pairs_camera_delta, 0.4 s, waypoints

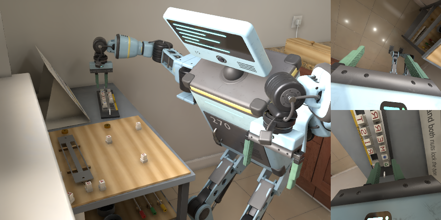R -326 -127 1688, -3 92 39, -96 7 -26, 31. L 248 148 795, -3 90 43, -68 -34 65, 110. Base. Camera 697, 3 -90 -43

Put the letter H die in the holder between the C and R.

R: position x=+15 y=+45 z=-115 rotation rx=+2.9 ry=-24.0 rz=-13.1 | L: position x=+0 y=+0 z=+0 | base forward=+0 left=+0 turn_left=+0.0
